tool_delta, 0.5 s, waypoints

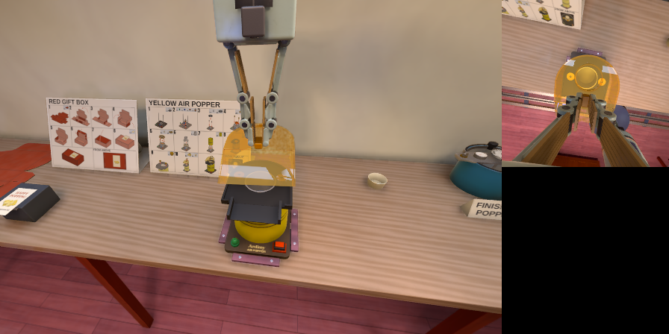R 8 229 400, 0 99 -13, 99 -2 -11, 15. Base. Camera 545, -2 62 78, 100 3 0

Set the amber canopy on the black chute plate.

R502499527502498503485 B500500500
